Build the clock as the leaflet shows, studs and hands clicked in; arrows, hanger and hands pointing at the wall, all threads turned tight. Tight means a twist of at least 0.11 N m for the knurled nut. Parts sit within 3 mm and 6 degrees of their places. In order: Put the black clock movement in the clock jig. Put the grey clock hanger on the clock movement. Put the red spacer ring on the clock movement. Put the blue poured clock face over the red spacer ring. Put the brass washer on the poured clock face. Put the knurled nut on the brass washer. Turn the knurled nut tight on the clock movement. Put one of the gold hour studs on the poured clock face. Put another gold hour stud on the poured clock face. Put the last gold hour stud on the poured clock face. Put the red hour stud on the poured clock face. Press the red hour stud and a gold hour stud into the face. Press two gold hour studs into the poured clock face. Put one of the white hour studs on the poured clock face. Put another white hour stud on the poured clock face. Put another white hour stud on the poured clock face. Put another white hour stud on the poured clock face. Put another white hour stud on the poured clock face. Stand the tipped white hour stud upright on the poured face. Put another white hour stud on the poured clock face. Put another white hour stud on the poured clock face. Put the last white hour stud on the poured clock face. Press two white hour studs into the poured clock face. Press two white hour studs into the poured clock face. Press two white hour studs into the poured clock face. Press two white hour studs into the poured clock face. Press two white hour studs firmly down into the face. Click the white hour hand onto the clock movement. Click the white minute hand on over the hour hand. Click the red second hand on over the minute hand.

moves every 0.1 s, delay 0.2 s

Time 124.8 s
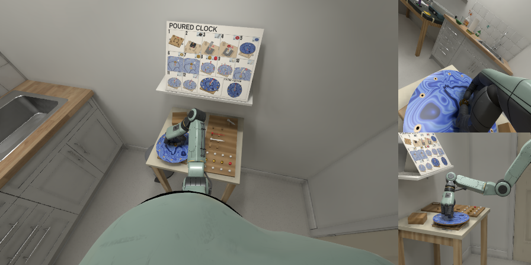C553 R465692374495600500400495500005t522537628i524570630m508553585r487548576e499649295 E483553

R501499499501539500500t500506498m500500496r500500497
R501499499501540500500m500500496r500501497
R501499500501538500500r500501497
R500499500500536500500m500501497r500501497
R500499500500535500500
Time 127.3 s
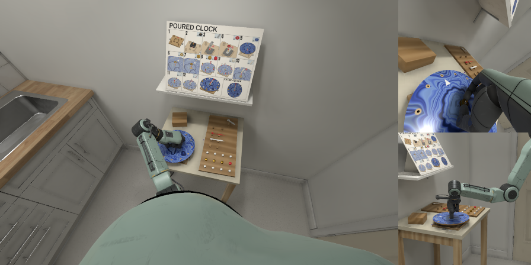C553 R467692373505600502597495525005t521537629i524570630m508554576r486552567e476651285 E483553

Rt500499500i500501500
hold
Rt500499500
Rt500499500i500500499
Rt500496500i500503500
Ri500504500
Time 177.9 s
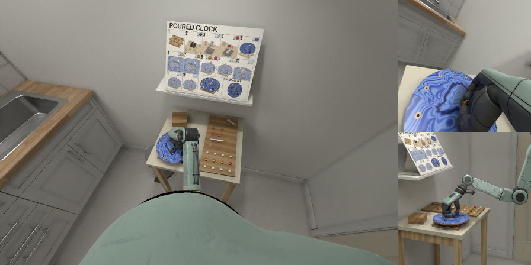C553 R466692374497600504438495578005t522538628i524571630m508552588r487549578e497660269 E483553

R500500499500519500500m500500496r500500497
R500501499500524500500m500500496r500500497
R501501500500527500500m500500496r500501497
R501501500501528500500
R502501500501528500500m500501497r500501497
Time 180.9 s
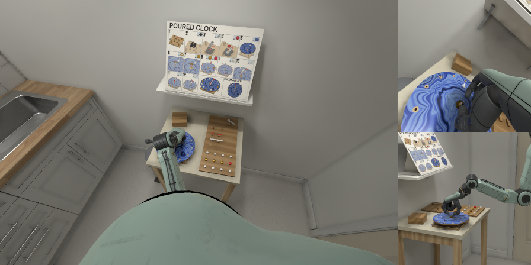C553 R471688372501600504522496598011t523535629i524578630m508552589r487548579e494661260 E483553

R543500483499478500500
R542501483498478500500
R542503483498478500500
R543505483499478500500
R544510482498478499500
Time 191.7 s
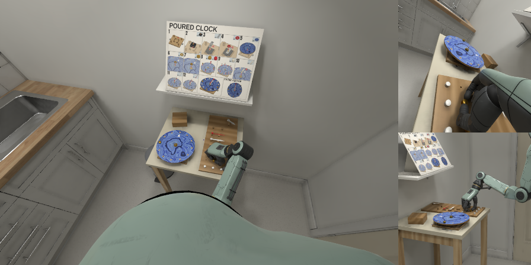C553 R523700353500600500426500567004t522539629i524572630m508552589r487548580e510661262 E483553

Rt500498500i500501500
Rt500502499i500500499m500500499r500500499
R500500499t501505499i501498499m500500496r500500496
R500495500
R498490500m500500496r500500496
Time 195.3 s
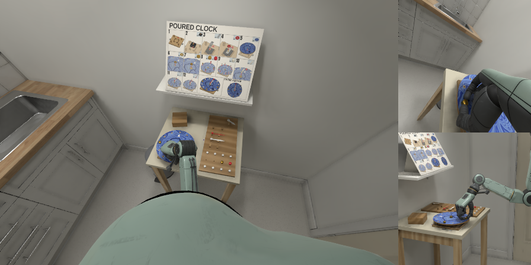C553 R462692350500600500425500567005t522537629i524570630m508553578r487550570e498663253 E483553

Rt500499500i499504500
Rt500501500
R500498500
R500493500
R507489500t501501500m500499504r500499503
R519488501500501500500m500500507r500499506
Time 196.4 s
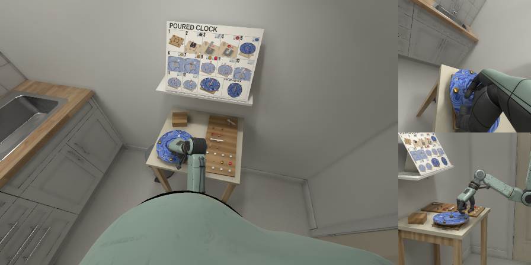C553 R476687350500600501427499568009t522536629i524576630m508552587r487549577e500663254 E483553

R561501501500503499500
R561501501499502499500
R562502501499503499500m500500501
R558506501
R552512500500502499500
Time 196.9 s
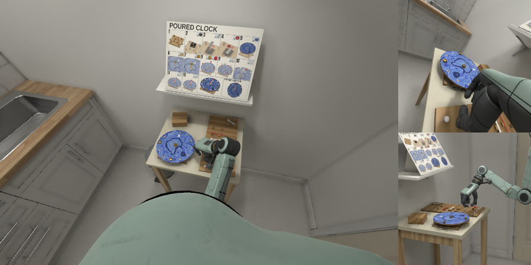C553 R509686351499600500430499572009t522536629i523576630m508552589r487548579e506662259 E483553

R540514500500502499500
R525513500
R512508501
R504504500
hold
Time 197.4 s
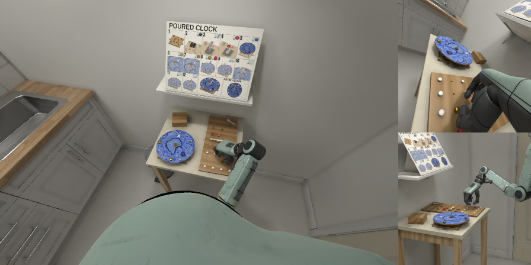C553 R534692352499600500433499574009t522536629i523576630m508552590r487548579e514660264 E483553

hold
hold
R498508499t500499500i500501500
R497517497
R497518497
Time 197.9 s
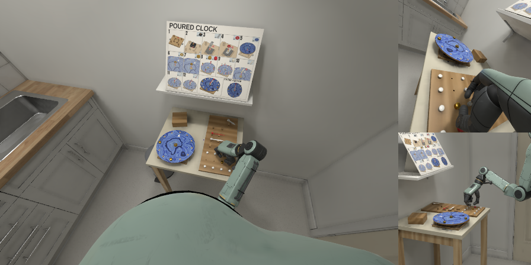C553 R535693352500600500433500574009t522536629i523576630m508552590r487548579e514660264 E483553

R499513499
R500507500
hold
hold
Rt500502500i500499501
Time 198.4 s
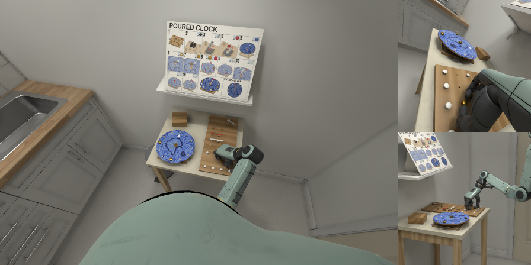C553 R534700351500600500433500574010t522535629i524577630m508552590r487548579e512661262 E483553

Rt500505500i500496501
R500501500
Ri500495500
Rt500497500i500495500
Ri500495500
Rt500498499i500499500
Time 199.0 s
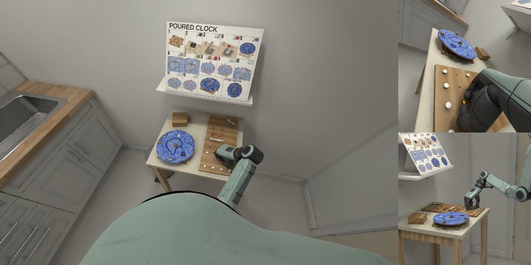C553 R534700351500600500433499574004t522539629i524572631m508552590r487548579e512661262 E483553

Rt501503498i500500499m500500498r500500499
R500500499t501505498i500499499m500499496r500500496
R500495500t500503499
R498490501t500502500i500497499m500500496r500500496
R489486505t500502500i501496499m500500496r500500497
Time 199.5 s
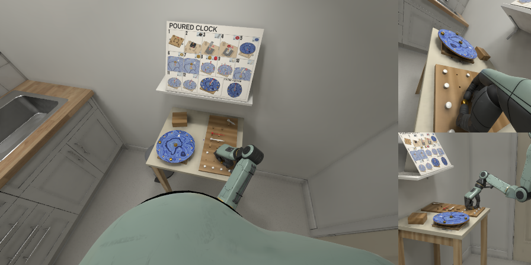C553 R534700351500600500433500574003t522538628i524570630m508552587r487548577e512661261 E483553

R477484511t500503500m500500496r500500497
R464482517m500500496r500501497
R453482521t500504499i500496499m500500497r500501497
R447488524m500501497r500501498
R445494525
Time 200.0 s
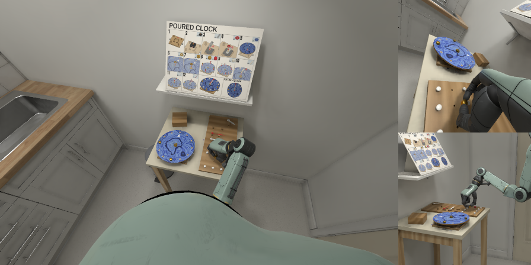C553 R522691356500600500433500574003t522538629i525569630m508552581r487549572e510661263 E483553

R447499524m500502498r500502499
R453500521
R466500515
R480500509
R492501504
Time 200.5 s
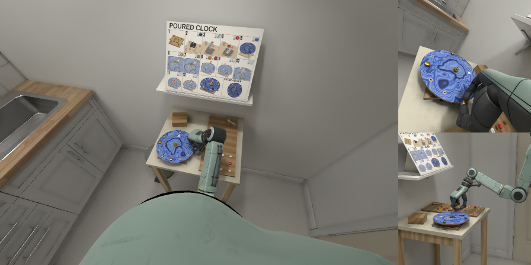C553 R494689368500600500433501574004t522538629i524569631m508554577r487551569e505660269 E483553

R498500501
R500500500
hold
R500501500
R500504500
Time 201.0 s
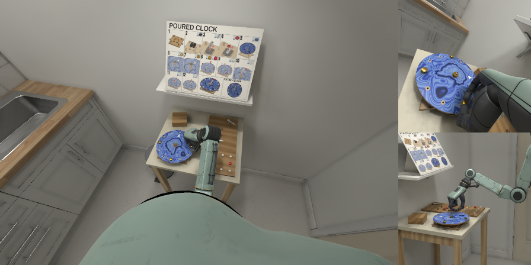C553 R490689370500600500433500574004t522538629i524569631m508554577r487551569e503659270 E483553

R500507501
R500507501
R500506500
R500504500
hold
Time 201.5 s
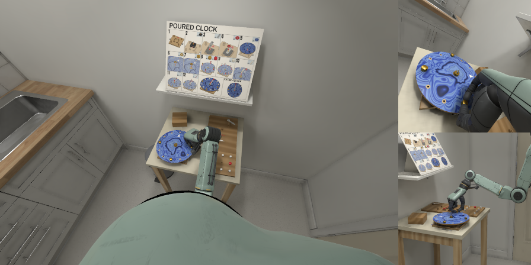C553 R490692370500600500433500574004t522538629i524569631m508554577r487551569e503660269 E483553

R500501500
hold
Rt501503499i501497499
Rt500501500i500499500
Rt500499500i500501500
hold
Rt500499500i500501500
Rt500499500i500501500
Rt500497500i499503500
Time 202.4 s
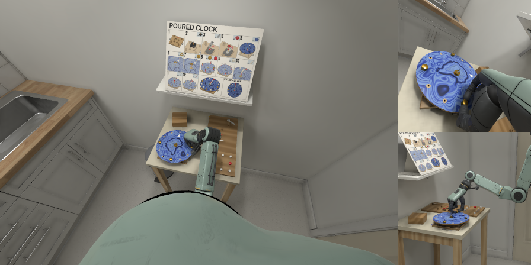C553 R490692370500600500433500574005t522537629i524570631m508554577r487551569e503660269 E483553

Rt500495500i499505500
Rt500497500i499505500
Rt500501500
R500499500
R500495500t500502500
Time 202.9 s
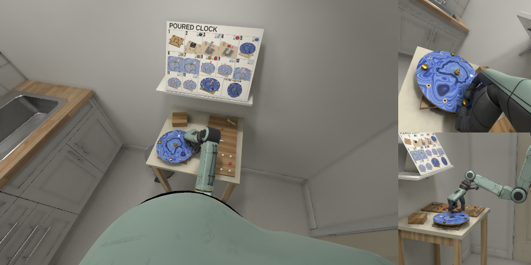C553 R490692370500600500433500574012t521532629i524574630m508554577r487551569e503660269 E483553

R502491499i500501500m500499503r500499503
R512488496t501501500m500499506r500498506
R524487491m500500507r500498507
R539490485t501501500m500500507r500499506
R550494481t500501500m500500506r500499504
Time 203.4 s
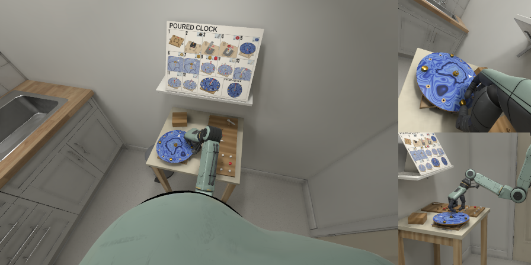C553 R493689369500600500433500574010t522535629i524576630m508553581r487550573e504660269 E483553

R556497479
R557500478r500500501
R557502478r500500501
R557503479
R552508481
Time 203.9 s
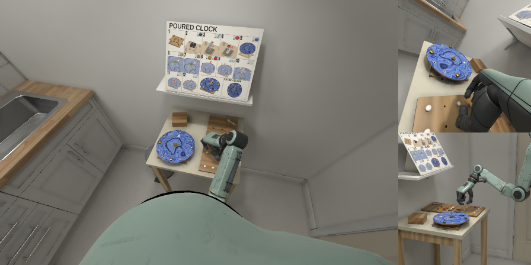C553 R519686359499600501433499574009t522536629i524576630m508553589r487548579e510660267 E483553

R544514484
R530515489
R517512494
R506506498
R501502499
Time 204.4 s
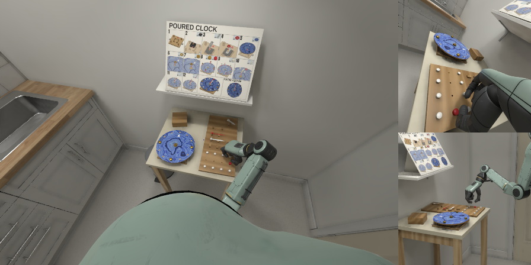C553 R544691350499600501433499574009t522536629i524576630m508553589r487548580e518659266 E483553

hold
R500500500
R500501500t500499500i500501500
R498509498
R497516497
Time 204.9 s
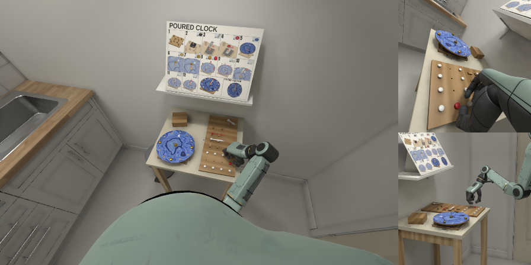C553 R546693350500600500433500574009t522536629i524576630m508553589r487548580e519659266 E483553

R497517497
R499514499
R500508499
R500502500
hold
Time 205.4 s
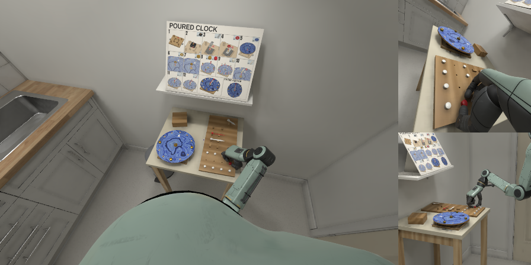C553 R546700349500600500433500574010t522535629i524577630m508553589r487548580e517659264 E483553

hold
Rt500504500i500497501
Rt500505500i500496501
Ri500495501
Rt500498500i500495500
Ri500495500
Ri500495500
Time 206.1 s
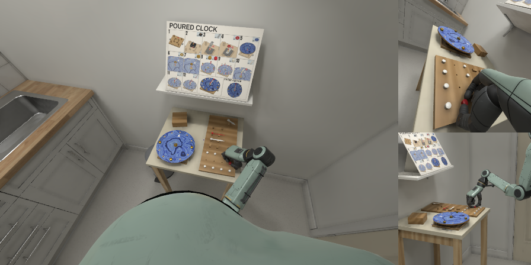C553 R545700349500600500433500574005t522539629i524573631m508553589r487548580e517659264 E483553

Ri500495500
Rt500503499i500500499r500500499
Rt501505498i501499499m500500496r500500497
Ri500499499r500500496
R500498500t500504499i500497499m500500496r500500496
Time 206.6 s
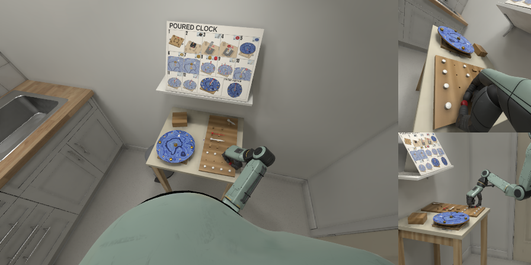C553 R545700349500600500433500574005t522536629i524568630m508553589r487548580e517659264 E483553

R500493500t500504499m500500496r500500497
R494489504i501496499m500500496r500500497
R484489511m500500496r500500497
R471489520m500500496r500501497
R459485528
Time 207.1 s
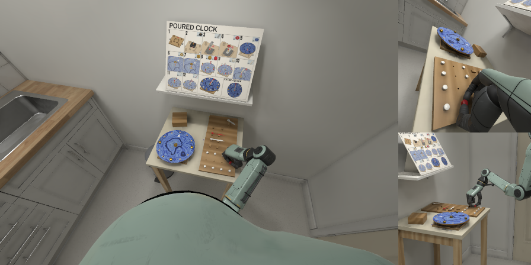C553 R544697349500600500433500574003t522538628i524569630m508553582r487548574e517659264 E483553

R453485532
R450487534500500500500t501504499r500501498
R449491535
R448495535
R448498535
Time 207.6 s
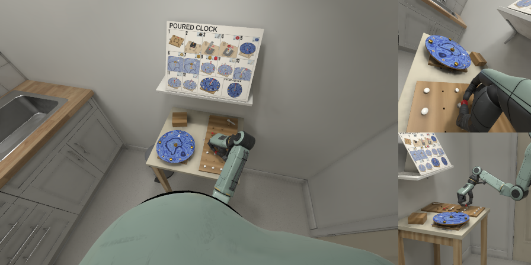C553 R523690364501600499433501574003t522538629i525568631m508553578r487550570e512658271 E483553

R449500535
R449500535
R448500535
R450500534
R454500532
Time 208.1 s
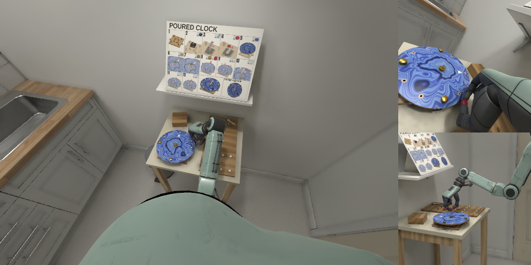C553 R494689382501600499433501574003t522538629i525568631m508553578r487550569e505655282 E483553

R463499526
R475499517
R487500509
hold
Rt501503499i500497498r500500501
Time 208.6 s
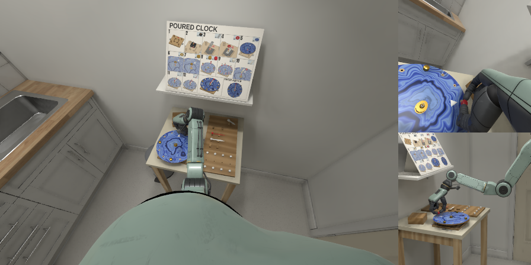C553 R472689397501600499433501574003t522538629i525568631m508553578r487550569e498649294 E483553

Rt501502499m500500502r500500502
Rm500500503r500500503
R500502501i500498499
R500505501t500503499
R500507501
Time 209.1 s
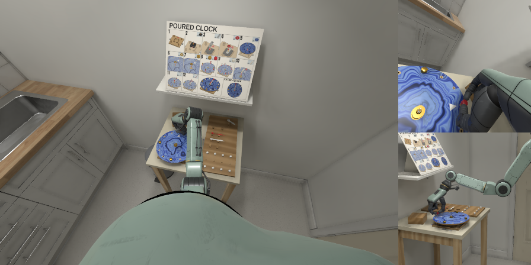C553 R470689398500600500433500574004t523538629i524568630m508553580r487550571e497649295 E483553

R500508501
R500506500
hold
R500501500
hold
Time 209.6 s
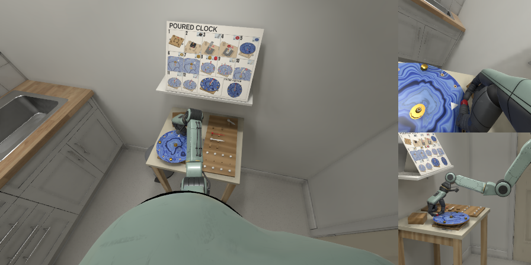C553 R470692398500600500433500574004t523538629i524568630m508553581r487550572e498649295 E483553

hold
Rm500500501
Rt500501500i500499500
Rt500499500i500499500m500500499
Ri500501500m500500499
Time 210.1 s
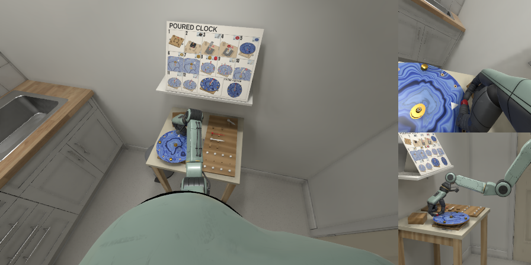C553 R470692398500600500433500574004t522538629i524569630m508553582r487550572e497649295 E483553

Rt500499500
Rt500499500i500502500
Rt500498500
Rt500496500i499504500
Rt500497500i499505500
Rt500499500
Rt500501500
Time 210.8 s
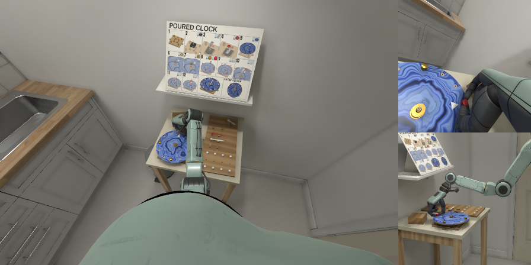C553 R470692398500600500433500574011t522533629i524573630m508553581r487550572e497649295 E483553

R500497500i499503501m499499509r500498508
R500493500i500501501
R502484497500501500500t500504499i500497499m500500505r500499504
R505474493500502500500t500507497i501493497m500500497r500500497
R513472483500504500500t500501500i500501500m500501501r500500501
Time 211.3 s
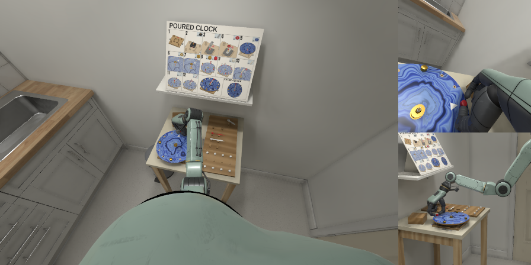C553 R471689398500600500433500574010t522535629i524575630m508552589r487548579e498649294 E483553

R522476472501507501500t500499501r500500502
R523484469501507501500
R518493476500505500500m500500501
R511499487499503500500
R504501495
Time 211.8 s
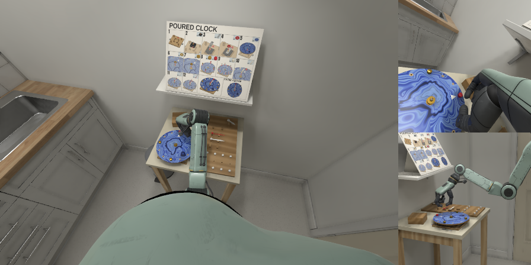C553 R479678387499600502440498580009t522536629i524576630m508553590r487548580e500654286 E483553

hold
hold
hold
Rt500497500i499504500
Rt500493501i499507500
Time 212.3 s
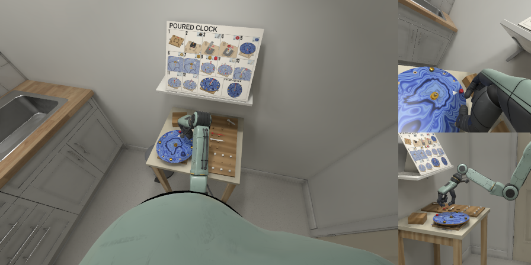C553 R481678384499600501442498581009t522536629i524576630m508553590r487548580e501655283 E483553

Rt500491501i499509500
Rt500490500i499510500
Rt497489505i498510505
Rt495489511i497510511
Rt497489515i498510515
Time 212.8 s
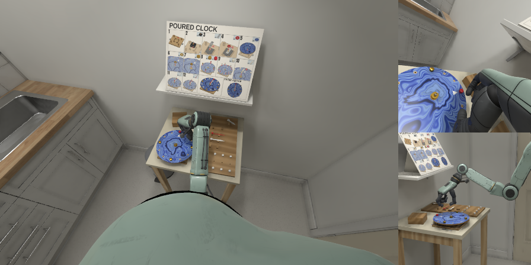C553 R481678384499600501442498581026t522525629i522588631m508553590r487548580e501655283 E483553

Rt500492513i499509513
Rt503490508
Rt503491504i500510503
Rt503489501i500511501
Rt500489500i500512500
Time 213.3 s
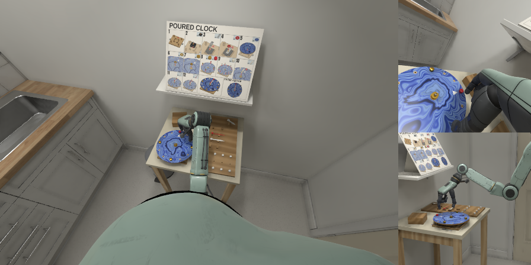C553 R481678384499600501442498581051t520508648i519603650m508553590r487548580e501655283 E483553

Rt498489500i500510500
Rt498489499i501509499
Rt499492498i501507498
Ri500504499
hold
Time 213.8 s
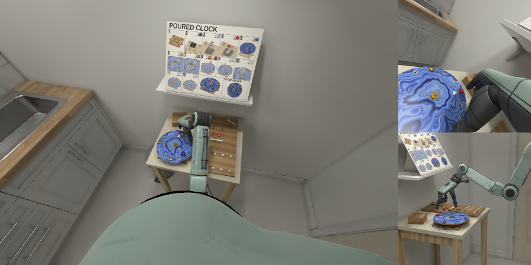C553 R481678384499600501442498581078t520490648i520622649m508553590r487548580e501655283 E483553

hold
hold
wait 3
R499505499
R498511498
R497514498
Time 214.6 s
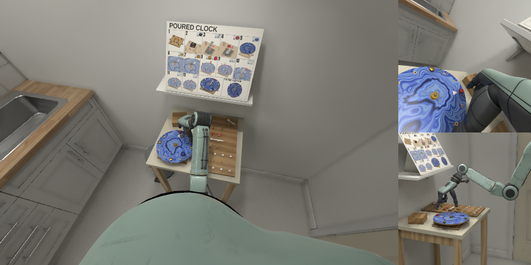C553 R481678384499600501442498581082t520487647i520625648m508553590r487548580e501655283 E483553

R497513498
R498512499
R500511499
R501510499501500500500
R501513499501500501500
